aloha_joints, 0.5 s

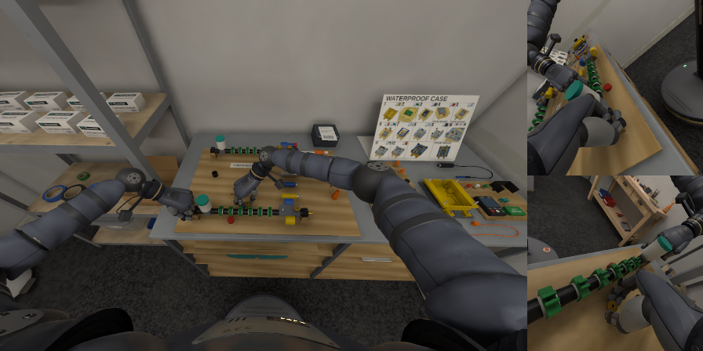R joints 70 7 -96 61 114 -61 -79, 490 77 25, 1 0 -100, -51 86 0, 14, tips 15 32 124, 24 60 125, 6 60 125, -10 40 60, -21 39 55. L joints 24 63 -40 99 100 -67 -74, 420 286 41, 2 -2 -100, 0 100 -2, 0, tips 35 -65 102, 20 -42 64, 6 -40 64, -10 -37 59, -22 -37 55. Torso joints 784. Base. Head 2 50. Camera 124 2 632, 64 2 -76, 3 -100 0
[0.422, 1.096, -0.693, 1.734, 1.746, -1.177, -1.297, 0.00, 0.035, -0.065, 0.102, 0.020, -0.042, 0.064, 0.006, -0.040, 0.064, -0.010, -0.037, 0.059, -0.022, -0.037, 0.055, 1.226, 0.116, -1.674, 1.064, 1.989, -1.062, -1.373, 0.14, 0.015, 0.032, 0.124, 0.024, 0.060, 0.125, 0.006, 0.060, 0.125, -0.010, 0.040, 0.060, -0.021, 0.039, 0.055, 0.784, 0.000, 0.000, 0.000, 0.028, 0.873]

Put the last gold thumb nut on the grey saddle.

[0.432, 1.078, -0.711, 1.714, 1.719, -1.187, -1.284, 0.00, 0.035, -0.066, 0.102, 0.021, -0.042, 0.064, 0.006, -0.042, 0.066, -0.010, -0.037, 0.059, -0.021, -0.038, 0.055, 1.289, 0.152, -1.680, 1.135, 2.027, -1.088, -1.339, 0.00, 0.015, 0.039, 0.122, 0.023, 0.057, 0.124, 0.006, 0.057, 0.124, -0.010, 0.040, 0.058, -0.021, 0.041, 0.052, 0.783, 0.000, 0.000, 0.000, 0.030, 0.873]
